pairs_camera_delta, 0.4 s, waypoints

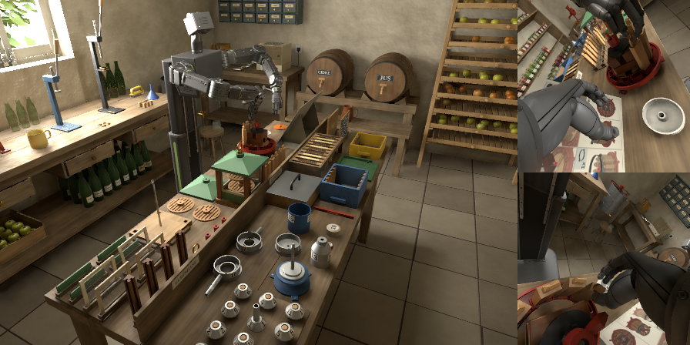R -41 -322 2122, 2 88 47, -26 -45 85, 24, tips 12 21 104, 19 58 105, 5 58 105, -8 34 50, -19 34 45. L 103 -383 2242, 2 88 48, -3 -48 88, 47, tips 12 -9 105, 20 -68 105, 5 -69 106, -8 -34 56, -18 -33 50. Base. Camera 907, -2 -88 -47

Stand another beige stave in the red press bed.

R: position x=-20 y=+26 z=-92 rotation rx=+0.8 ry=+29.5 rz=+8.9 grip=+4 thumb thumb_x=+0 thumb_y=-2 thumb_z=+0 index index_x=+0 index_y=+2 index_z=+0 middle middle_x=+0 middle_y=+2 middle_z=+0 ring ring_x=+0 ring_y=-1 ring_z=+4 little little_x=+0 little_y=-1 little_z=+3 | L: position x=+0 y=+0 z=-1 grip=+1 thumb thumb_x=+0 thumb_y=+0 thumb_z=+0 index index_x=+0 index_y=+0 index_z=+0 ring ring_x=+0 ring_y=+0 ring_z=+0 little little_x=+0 little_y=+0 little_z=+0 | base forward=+0 left=+0 turn_left=+0.0
